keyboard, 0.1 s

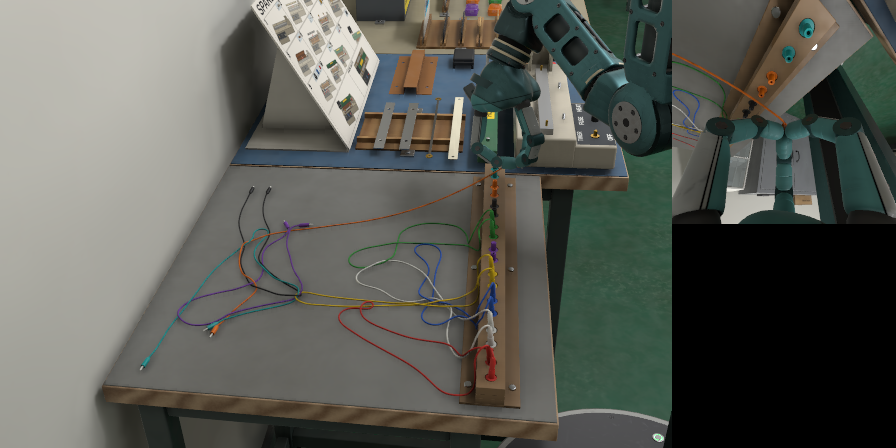R 239 601 1065, 17 91 -37, 98 -20 -4, 2, tips 0 -10 136, 9 5 137, -7 4 136. Base. Camera 677, -3 54 84, 100 6 0

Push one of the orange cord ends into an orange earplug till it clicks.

> a4 f2 s1 x2
